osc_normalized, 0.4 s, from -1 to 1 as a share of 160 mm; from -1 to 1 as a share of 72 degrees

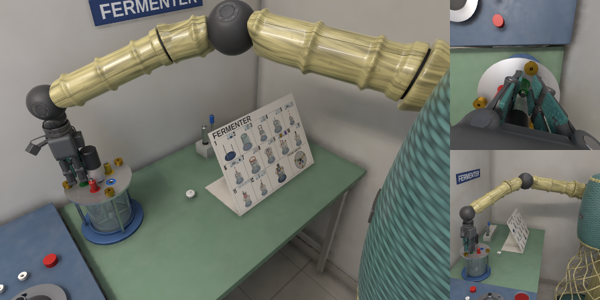R 939 109 221, -1 0 -100, 84 -54 -1, 21. Base. Camera 208 408 784, 46 -66 -59, -83 -56 -2

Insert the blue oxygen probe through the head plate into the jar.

[-0.001, -0.001, 0.020, 0.000, 0.000, 0.000, 0.46, 0.000, 0.000, 0.000]
